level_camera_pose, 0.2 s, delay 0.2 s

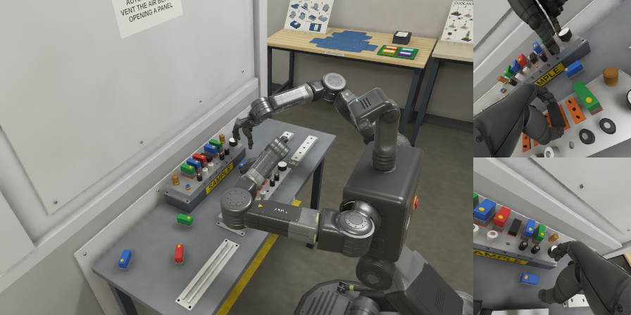R -17 816 1208, -1 100 0, -62 0 79, 71, tips 15 4 124, 24 89 125, 6 90 126, -10 40 66, -21 39 60. L 24 903 1063, 1 100 2, 86 0 -51, 49, tips 15 -14 124, 24 -78 125, 7 -79 125, -10 -43 56, -22 -41 51. Base. Camera 970, -3 60 80, 100 6 0
R496704552499600500438500579071t500500500i500500500m500500500r500500500l500500500 L506726516501600502586500449049t500500500i500500500m500500500r500500500l500500500 B500500500

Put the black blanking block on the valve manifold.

L506728516502600502588499452035t506452482i497525494m498525491
